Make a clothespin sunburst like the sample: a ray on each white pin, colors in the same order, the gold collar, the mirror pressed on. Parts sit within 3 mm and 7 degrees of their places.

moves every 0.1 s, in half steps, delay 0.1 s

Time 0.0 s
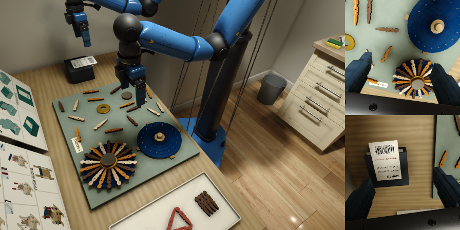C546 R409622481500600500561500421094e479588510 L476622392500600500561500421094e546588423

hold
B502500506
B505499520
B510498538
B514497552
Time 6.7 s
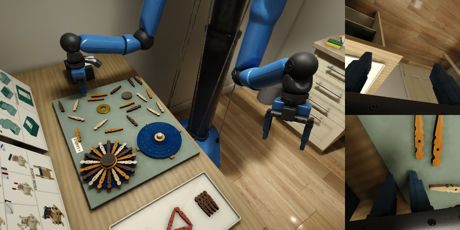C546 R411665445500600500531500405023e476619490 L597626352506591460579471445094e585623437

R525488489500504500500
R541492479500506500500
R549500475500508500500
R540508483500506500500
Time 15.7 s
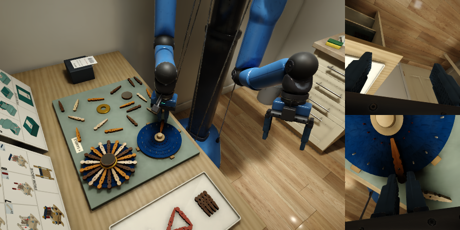C546 R503663404500600500401500515016e500620482 L597626352505591460579471445094e585623437

R406494498500528500500
R399498497500542500500
R397500496500554500500
R399498497499562502500
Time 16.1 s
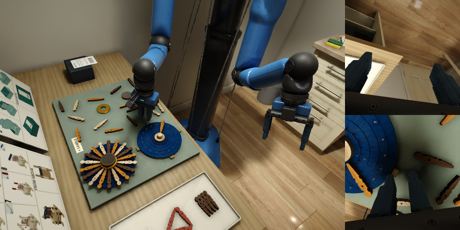C546 R483661404501600500407501536023e495620481 L597626352505591460579471445094e585623437

R398500499500564503500
R397500496502564501500
R399498497500564500500
R399498497499564502500
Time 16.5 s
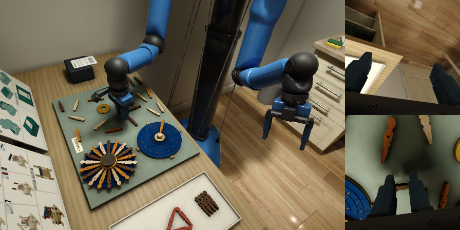C546 R460661403501600500434500575023e488618476 L597626352505591460579471445094e585623437

R399500497500566503500
R402502497502564501500
R406504498500564500500
R416508498499560502500
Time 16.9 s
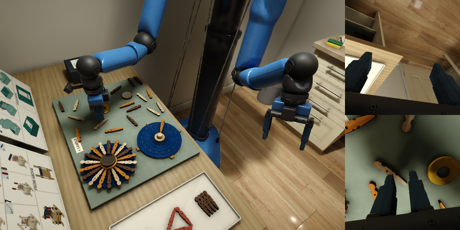C546 R438661402500600500479500598023e478613470 L597626352505591460579471445094e585623437

R433510499499550502500
R454512499500538500500
R473512498500524500500
R487508500500512503500
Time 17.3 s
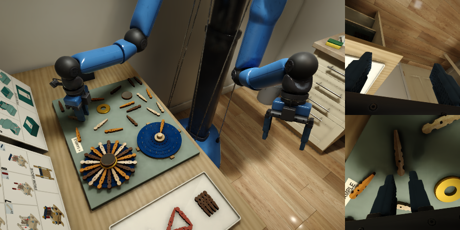C546 R423664402501600500518500598023e470609466 L596626352506591460579471445094e585623437

hold
hold
R501500498500500500500
R500500500
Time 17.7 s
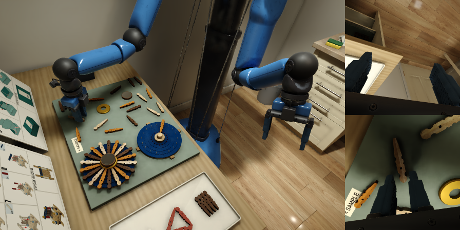C546 R421665402500600500523500597023e469608466 L597626352506591460579471445094e585623437

hold
R502504501
R503514503500498500500
R502518504
